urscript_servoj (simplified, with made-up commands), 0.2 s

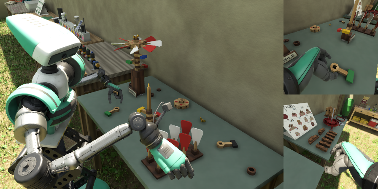R joints 68 68 -40 97 -128 80 -102, 608 -416 1045, 32 26 -91, 64 -77 0, 32, tips 15 14 124, 16 79 126, 6 43 74, -10 40 66, -21 39 60. L joints -34 22 54 112 94 -79 -21, 261 423 801, 1 -62 -79, -100 -2 0, 37, tips 15 -11 124, 15 -82 125, 6 -44 74, -10 -40 66, -21 -39 60. Torso joints 221. Base. Camera 518 -984 1629, -5 88 -48, 100 4 -3
right: servoj([1.1945, 1.1817, -0.6910, 1.6902, -2.2376, 1.3965, -1.7883])
right: rq_move(170)
right: set_thumb([0.015, 0.014, 0.124])
right: set_index([0.016, 0.079, 0.126])
right: set_middle([0.006, 0.043, 0.074])
right: set_ring([-0.010, 0.040, 0.066])
right: set_little([-0.021, 0.039, 0.060])
left: servoj([-0.5894, 0.3918, 0.9399, 1.9610, 1.6393, -1.3846, -0.3635])
left: rq_move(158)
left: set_thumb([0.015, -0.011, 0.124])
left: set_index([0.015, -0.082, 0.125])
left: set_middle([0.006, -0.044, 0.074])
left: set_ring([-0.010, -0.040, 0.066])
left: set_little([-0.021, -0.039, 0.060])
set_torso([0.221])
set_base([0.000, 0.000, 0.0000])

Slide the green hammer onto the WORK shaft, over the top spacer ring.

right: rq_move(169)
right: set_index([0.016, 0.080, 0.126])
right: set_middle([0.006, 0.044, 0.073])
left: servoj([-0.5819, 0.3636, 0.8872, 1.9635, 1.6031, -1.3483, -0.3817])
left: rq_move(157)
left: set_thumb([0.015, -0.012, 0.124])
set_base([0.000, 0.000, -0.0004])
